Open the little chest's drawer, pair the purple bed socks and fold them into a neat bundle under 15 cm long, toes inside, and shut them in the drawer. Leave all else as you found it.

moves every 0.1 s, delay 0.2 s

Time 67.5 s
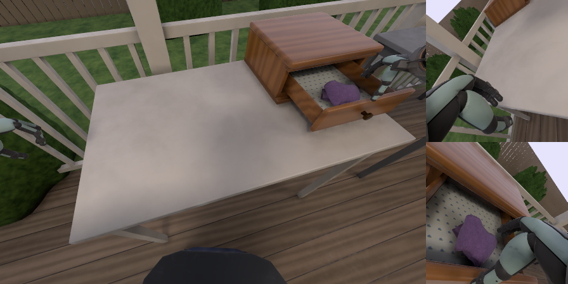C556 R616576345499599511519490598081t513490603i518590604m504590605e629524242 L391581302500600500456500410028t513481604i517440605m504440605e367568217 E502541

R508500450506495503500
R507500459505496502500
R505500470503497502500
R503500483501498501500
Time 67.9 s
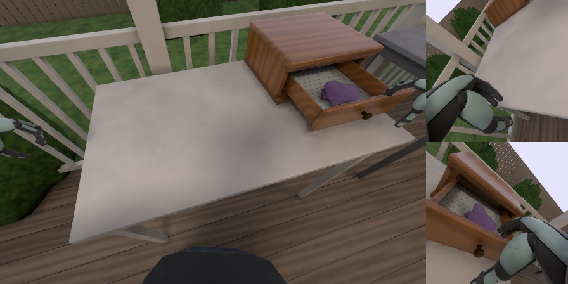C556 R620576324495598521513480597081t513490603i518590604m504590605e631520219 L391581303500600500456500410028t513481604i517440605m504440605e367568218 E502541

hold
hold
hold
hold
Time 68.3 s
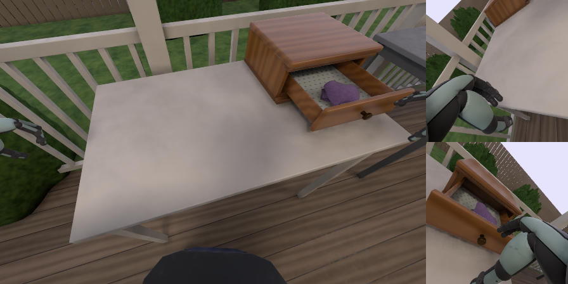C556 R621576318494597523510478597081t513490603i518590604m504590605e630519215 L391581303500600500456500410028t513481604i517440605m504440605e367568218 E502541

hold
hold
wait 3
R500510499
R500524499
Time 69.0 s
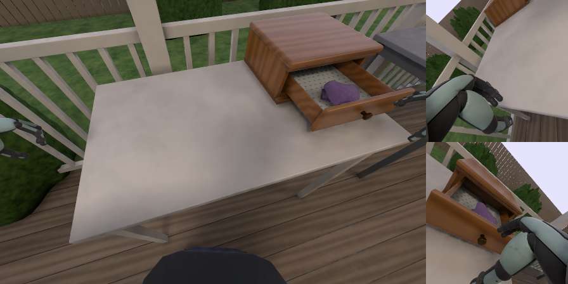C556 R621576318494597523510478597081t513490603i518590604m504590605e630519215 L391581303500600500456500410028t513481604i517440605m504440605e367568218 E502541

R500535499
R499540502
R496532514
R492518526
